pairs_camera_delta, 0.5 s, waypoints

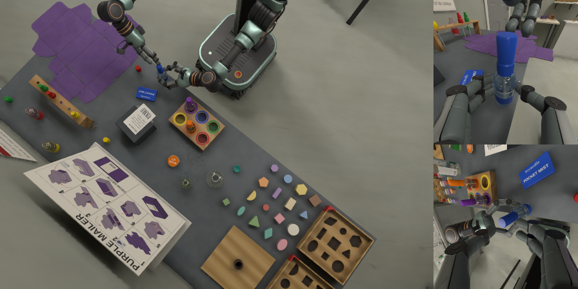R -250 -334 1213, 48 51 72, -61 -39 69, 34, tips 0 -26 146, 12 25 147, -12 25 147. L -224 -300 1305, -87 -23 45, 33 -93 17, 29, tips 0 22 144, 12 -25 147, -12 -24 146. Base. Camera 1303, 0 -17 -99

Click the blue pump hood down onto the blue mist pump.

R: position x=+0 y=+0 z=+0 thumb thumb_x=+0 thumb_y=+0 thumb_z=+0 index index_x=+0 index_y=+0 index_z=+0 middle middle_x=+0 middle_y=+0 middle_z=+0 | L: position x=+0 y=+3 z=+12 grip=-15 thumb thumb_x=+0 thumb_y=-29 thumb_z=-13 index index_x=+0 index_y=+26 index_z=-10 middle middle_x=+0 middle_y=+25 middle_z=-10 | base forward=+0 left=+0 turn_left=+0.0
